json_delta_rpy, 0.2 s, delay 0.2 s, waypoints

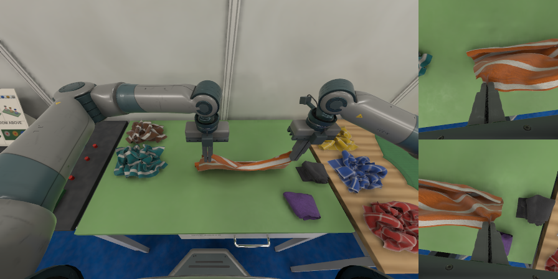R 476 -322 987, 0 0 -100, 1 -100 0, 2. L 469 5 987, 1 0 -100, 1 -100 0, 3. Base. Head 0 48. Camera 135 -2 1466, 67 0 -75, 0 -100 0

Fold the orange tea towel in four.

{"right": {"position": {"x": 0.1, "y": 5.0, "z": 36.8}, "rotation": {"roll": -0.4, "pitch": -0.3, "yaw": 0.1}, "grip": 0.00}, "left": {"position": {"x": 1.1, "y": 5.0, "z": 37.2}, "rotation": {"roll": 0.6, "pitch": -0.1, "yaw": -0.3}, "grip": 0.00}, "base": {"forward": 0.0, "left": 0.2, "turn_left": 0.0}, "head": {"pan": 0.2, "tilt": 0.0}}
